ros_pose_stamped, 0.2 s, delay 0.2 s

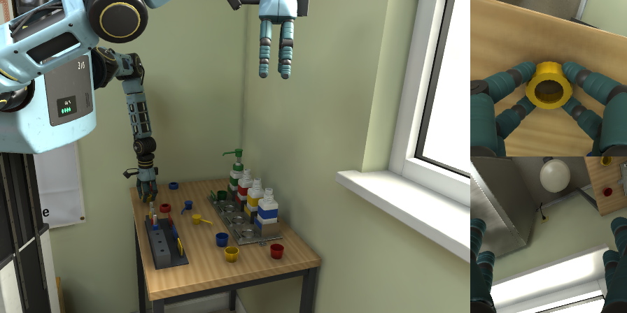R 576 -114 601, 0 0 -100, 0 100 0, 112, tips 19 -66 131, 19 66 131, -19 66 131, -19 -66 131. L 113 509 25, 0 0 -100, -61 79 0, 22, tips 19 19 130, 19 -19 130, -19 -19 130, -19 20 130. Base. Camera 553 -787 642, -6 95 -31, 100 7 4
right_pose: {position: {x: 0.5760, y: -0.1139, z: 0.6007}, orientation: {x: 0.000, y: -1.000, z: 0.001, w: 0.001}}
right_gripper: {position: 0.1117}
right_thumb: {thumb_x: 0.0186, thumb_y: -0.0658, thumb_z: 0.1312}
right_index: {index_x: 0.0186, index_y: 0.0657, index_z: 0.1312}
right_middle: {middle_x: -0.0186, middle_y: 0.0657, middle_z: 0.1312}
right_ring: {ring_x: -0.0186, ring_y: -0.0657, ring_z: 0.1312}
left_pose: {position: {x: 0.1128, y: 0.5087, z: 0.0250}, orientation: {x: 0.323, y: -0.946, z: -0.001, w: 0.001}}
left_gripper: {position: 0.0218}
left_thumb: {thumb_x: 0.0189, thumb_y: 0.0192, thumb_z: 0.1299}
left_index: {index_x: 0.0186, index_y: -0.0188, index_z: 0.1300}
left_middle: {middle_x: -0.0186, middle_y: -0.0187, middle_z: 0.1303}
left_ring: {ring_x: -0.0186, ring_y: 0.0196, ring_z: 0.1301}
base: {forward: 0.0000, left: 0.0000, turn_left: 0.000}

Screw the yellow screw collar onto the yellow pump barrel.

right_pose: {position: {x: 0.5759, y: -0.1140, z: 0.6009}, orientation: {x: 0.000, y: -1.000, z: 0.001, w: 0.001}}
left_pose: {position: {x: 0.1995, y: 0.4894, z: 0.0829}, orientation: {x: 0.349, y: -0.937, z: 0.000, w: 0.001}}
left_gripper: {position: 0.0063}
left_thumb: {thumb_x: 0.0186, thumb_y: 0.0090, thumb_z: 0.1268}
left_index: {index_x: 0.0186, index_y: -0.0021, index_z: 0.1239}
left_middle: {middle_x: -0.0186, middle_y: -0.0016, middle_z: 0.1243}
left_ring: {ring_x: -0.0186, ring_y: 0.0024, ring_z: 0.1238}
base: {forward: -0.0001, left: -0.0001, turn_left: 0.000}
